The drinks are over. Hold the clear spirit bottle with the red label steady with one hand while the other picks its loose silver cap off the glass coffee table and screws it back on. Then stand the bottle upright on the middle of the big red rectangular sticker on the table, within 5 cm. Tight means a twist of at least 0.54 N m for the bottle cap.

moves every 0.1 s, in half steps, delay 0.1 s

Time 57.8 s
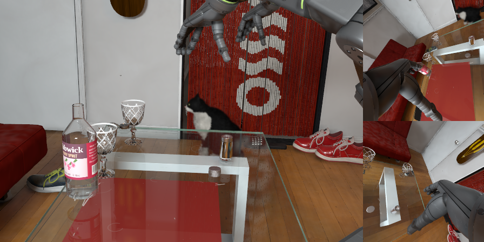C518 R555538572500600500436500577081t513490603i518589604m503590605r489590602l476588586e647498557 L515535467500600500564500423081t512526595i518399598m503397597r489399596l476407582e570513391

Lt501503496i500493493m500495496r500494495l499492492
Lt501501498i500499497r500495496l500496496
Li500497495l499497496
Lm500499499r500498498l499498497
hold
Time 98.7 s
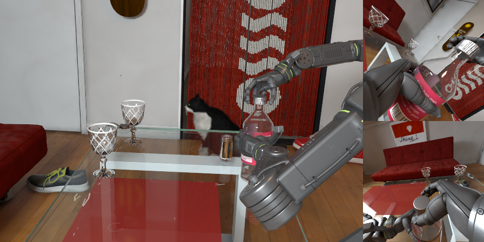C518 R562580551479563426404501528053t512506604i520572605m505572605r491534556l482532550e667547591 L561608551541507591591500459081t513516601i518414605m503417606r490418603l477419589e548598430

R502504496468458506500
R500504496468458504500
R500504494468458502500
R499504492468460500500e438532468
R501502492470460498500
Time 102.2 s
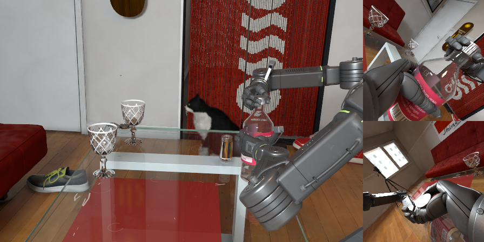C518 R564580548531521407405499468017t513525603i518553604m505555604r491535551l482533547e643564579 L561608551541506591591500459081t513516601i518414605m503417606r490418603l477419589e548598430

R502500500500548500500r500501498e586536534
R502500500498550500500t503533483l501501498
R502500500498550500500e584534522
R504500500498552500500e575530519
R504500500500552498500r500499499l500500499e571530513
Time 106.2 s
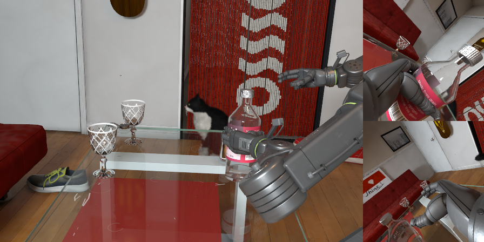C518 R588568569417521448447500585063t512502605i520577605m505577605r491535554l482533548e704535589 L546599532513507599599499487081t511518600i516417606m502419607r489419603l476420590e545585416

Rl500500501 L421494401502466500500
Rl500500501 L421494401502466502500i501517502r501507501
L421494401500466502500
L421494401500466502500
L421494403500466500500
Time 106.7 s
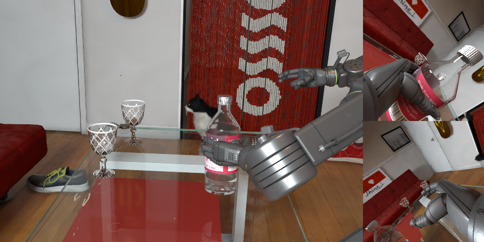C518 R588568569417521448447500585063t512502605i520577605m505577605r491534555l482533550e704535589 L529599512491507599600499509081t511518600i517418606m502419607r489419603l476420590e544568406

L421494403500466500500
L419494403502466500500
L419494401502466502500
L419492401502466502500
L419492401500466502500
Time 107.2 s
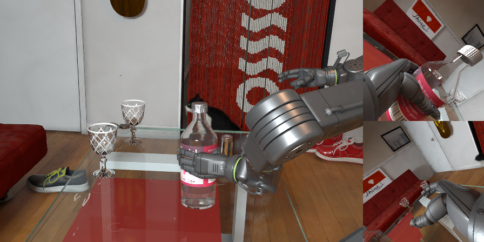C518 R588568569417521448447500585063t512502605i520577605m505577605r491534555l482533550e704535589 L512599492468507595595499532081t511518600i517418606m502419607r489419603l476420590e543551403

L419492401500466500500
L419494403500466500500
L421494403500466500500
L421494405500468502500
L428500411500468502500t503479505l499501500
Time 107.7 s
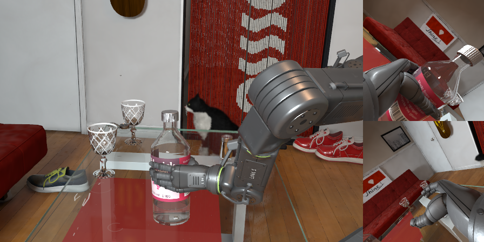C518 R588568569417521448447500585063t512502605i520577605m505577605r491534555l482533550e704535589 L495599472448507585585499552081t511518600i517418606m502419607r489419603l476420590e544540403

L437508422500470502500
L454524443500478500500
L472538464
L487542481
L495536490
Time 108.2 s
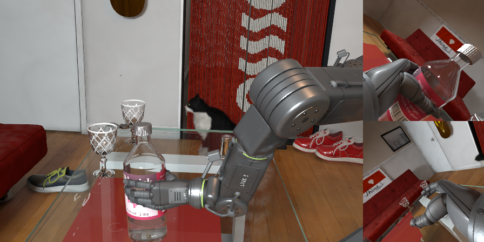C518 R588568569417521448447500585063t512502605i520577605m505577605r491534555l482533550e704535589 L483603458434507575575499566081t513517601i517418606m502419607r489419604l476420590e544541403

L500520496
hold
hold
hold
hold
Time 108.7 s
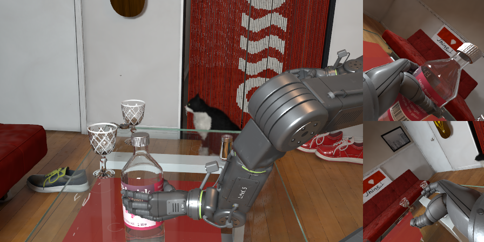C518 R588568569417521448447500585063t512502605i520577605m505577605r491534555l482533550e704535589 L482608457434507575575500566081t515517601i518418606m503419607r489419604l477421590e543546403

hold
Lt497479504i500518502r500506500l499499500
R500500500
R500500502
hold
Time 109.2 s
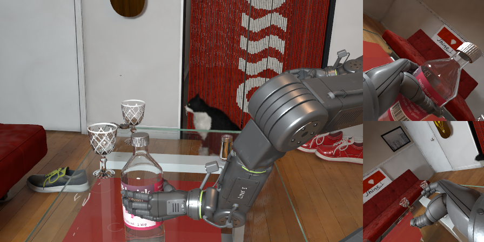C518 R588568569417521448447500585063t512502605i520577605m505577605r491534555l482533550e704535589 L482608457434507575575500567081t515516601i518417606m503419606r489419603l477420590e543546403

hold
Lt496480504r500507501l500502501
hold
hold
L500502500t499488504i500510502m500507500r500504500l501500500
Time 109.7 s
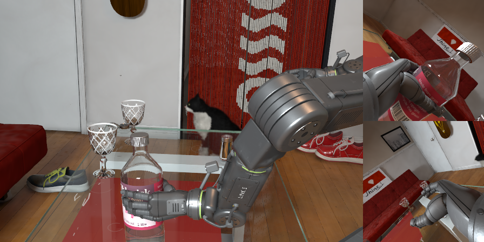C518 R588568569417521448447500585063t512502605i520577605m505577605r491534555l482533550e704535589 L482608457434507575575500566081t515516601i518417606m503418606r490418603l476420590e543546403

Lt500499500i500500501m500500501r500500499l500499500
Lt500500499i500499500m500499500r500499500
Lt500499500i500499500m500498500r500498500l499498499
Lt499501499i500499500m500498500r500498501
Lt500501499m500497500r500497500
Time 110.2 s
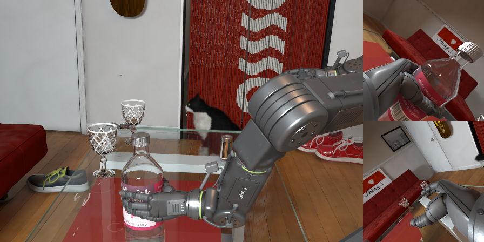C518 R588568569417521448447500585063t512502605i520577605m505577605r491534555l482533550e704535589 L482608457434507575575499566081t517519599i518413605m504417607r490417603l477420590e543546403

Lt498504497i499490495m500488495r500488496l499489493
Lt498509493i499484490m500483491r500483492l497478484
Lt495512488i499478482m500483489r500479487l498480484
Lt495509489i500486489m500485489r500486490l498485486
Lt496506492i500492494m500490493
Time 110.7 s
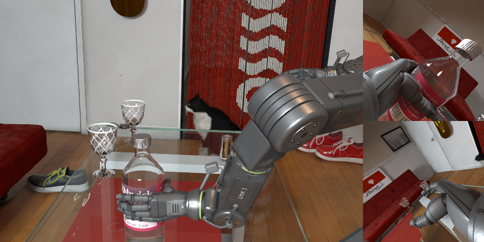C518 R588568569417521448447500585063t512502605i520577605m505577605r491534555l482533550e704535589 L482608457434507575575499566081t514530591i517397596m503400598r490398595l475401577e543546403

L500498500i500498499m500494496r500496496
L500498500t499504495
hold
L500498500
L500496500t500504495
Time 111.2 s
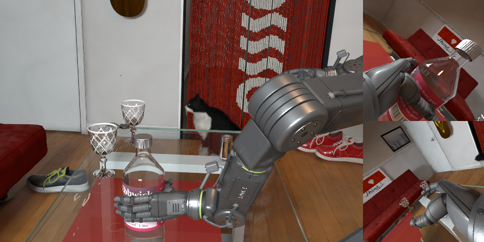C518 R588568569417521448447500585063t512502605i520577605m505577605r491534555l482533550e704535589 L482608457434507575575499566081t512531588i518389589m503389591r489390588l474396571e543546403

L505496492t501504496
L517496479
L532494462t502504496
L547488447500500502500e510464493
L558482436t500501500e526462472
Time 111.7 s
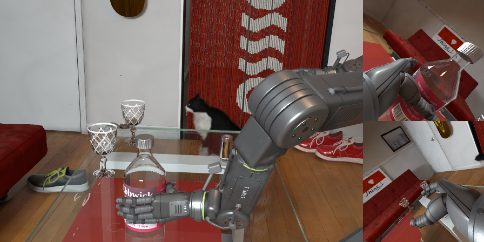C518 R588568569417521448447500585063t512502605i520577605m505577605r491534555l482533550e704535589 L484607454434507575575499566081t513531588i518389589m503389591r489389587l474395571e544544403

R502500500 L565472427t500500501e545462453
L567464425e557460446
L563458430e559452450
L558456436e555450460
L549456447e552450468
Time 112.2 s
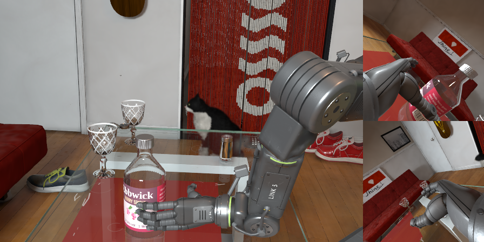C518 R588568569417521448447500585063t512502605i520577605m505577605r491534555l482533550e704535589 L496602441434507575575500566081t513531589i518389589m503389591r489389587l474395571e551535396

L539464457e543460477
L524476474e529476484
hold
hold
hold
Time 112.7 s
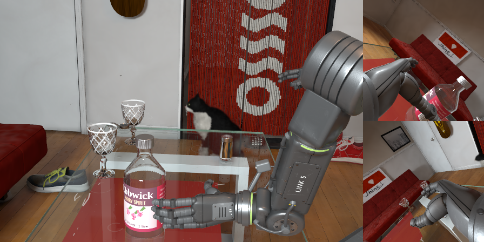C518 R588568569417521448447500585063t512502605i520577605m505577605r491534555l482533550e704535589 L504596433434507574575500567081t513531589i518389589m503389591r489389587l474395571e559528391

hold
hold
hold
L502498498
hold
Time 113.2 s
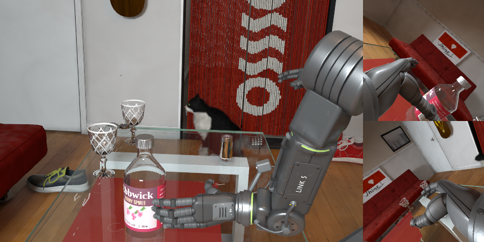C518 R588568569417521448447500585063t512502605i520577605m505577605r491534555l482533550e704535590 L504596433434506575575500567081t513531589i518389589m503389591r489389587l474395571e559528391

hold
L502498500
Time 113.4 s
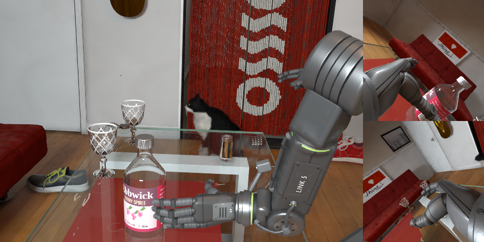C518 R588568569417521448447500585063t512502605i520577605m505577605r491534555l482533550e704535590 L504596433434506575575499567081t513531589i518389589m503389591r489389587l474395571e560528391

hold
hold
hold
hold
hold
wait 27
done
